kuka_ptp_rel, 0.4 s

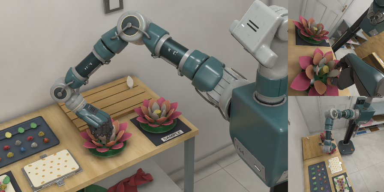R joints -49 124 2 77 -30 88 19, 372 -458 70, -3 5 -100, -78 62 5, 15, tips 15 26 124, 16 67 125, 7 45 64, -10 42 58, -22 41 52. Torso joints 663. Base. Camera 659 681 1035, -30 -76 -57, -91 40 -5

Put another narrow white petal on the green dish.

PTP_REL {A1 0.27, A2 -0.46, A3 -0.17, A4 0.29, A5 -0.02, A6 -0.60, A7 0.17}
GRIP(0.0)
